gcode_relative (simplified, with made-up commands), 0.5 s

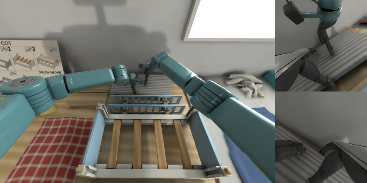R 721 -58 818, -3 21 -98, 100 -5 -4, 96, tips 24 -30 115, 23 85 126, 6 85 126. L 620 15 817, -2 -21 -98, -100 4 1, 96, tips 20 1 125, 26 -140 101, 4 -153 102. Base. Head 0 49. Camera 172 0 1298, 66 0 -75, 0 -100 0

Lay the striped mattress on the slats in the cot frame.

T1 G91 G1 X0.7 Y-0.1 Z1.8
T1 M100 (index) -3.7 6.9 -1.8
T1 M100 (middle) -3.9 4.2 -0.8
T2 G91 G1 X0.6 Y-0.6 Z1.3
T2 M100 (thumb) -0.1 -0.6 0.4
